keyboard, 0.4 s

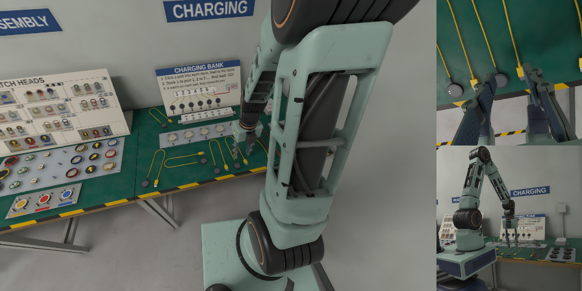R 104 581 406, 0 100 2, 95 -1 31, 46. Base. Camera 650, 0 79 61, 100 0 0

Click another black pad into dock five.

> a9 f7 s30
